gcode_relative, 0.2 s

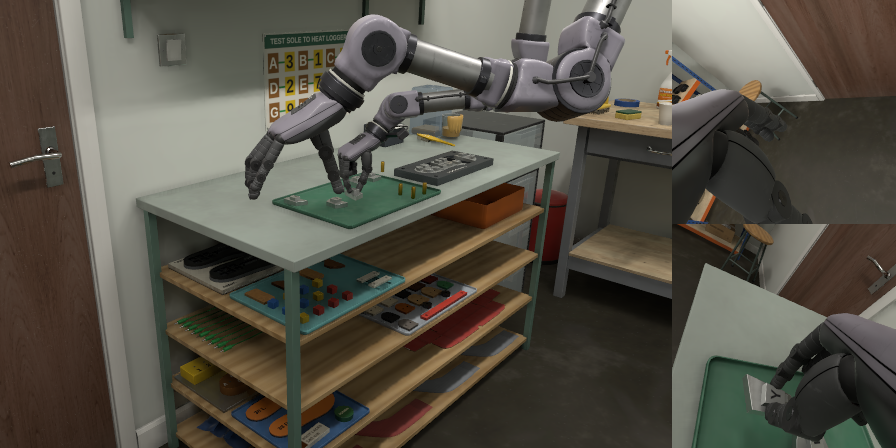R 461 -224 932, 5 3 -100, 95 31 6, 5, tips 15 32 124, 21 59 126, 5 45 63, -12 42 56, -28 39 52. L 593 424 1133, 0 0 -100, -100 0 0, 96, tips 15 12 123, 26 -105 124, 5 -106 125, -16 -106 122, -40 -102 103. Base. Camera 579 1264 1389, -5 -94 -35, -100 5 1

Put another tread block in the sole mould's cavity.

T1 G91 G1 X-26.3 Y-30.7 Z1.7 A0.1 B-0.5 C-10.9 S0.0
